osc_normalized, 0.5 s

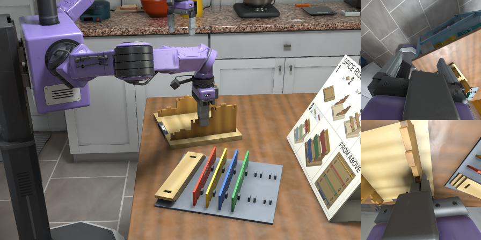R 457 -312 69, 0 0 -100, -12 -99 0, 8. L 584 192 242, 0 0 -100, 50 -87 0, 94. Base. Camera -87 -1545 689, 32 85 -41, 93 -36 -2

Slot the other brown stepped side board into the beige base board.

[0.000, -0.002, -0.006, 0.004, -0.002, 0.002, 0.50, 0.000, 0.000, 0.000, 0.000, 0.000, 0.000, -1.00, 0.000, 0.000, 0.000]
